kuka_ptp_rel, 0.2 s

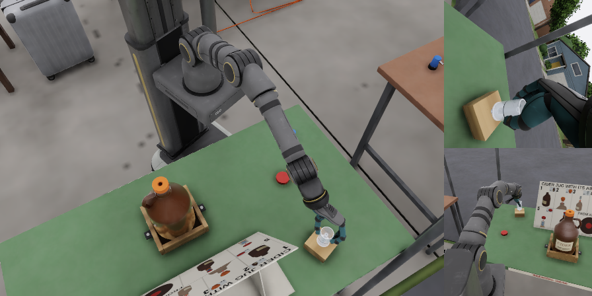R joints 10 61 -10 53 30 23 -58, 712 -162 91, 16 -33 -93, 96 28 6, 29, tips 13 17 105, 18 58 105, 3 58 105. Torso joints 457. Base. Camera 788 -576 1066, -41 36 -84, 71 70 -5

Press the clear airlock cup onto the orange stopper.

PTP_REL {A1 -0.38, A2 -5.24, A3 -1.82, A4 1.66, A5 -0.17, A6 3.94, A7 0.54}
GRIP(14.0)
SET_torso({t1 -1.0})
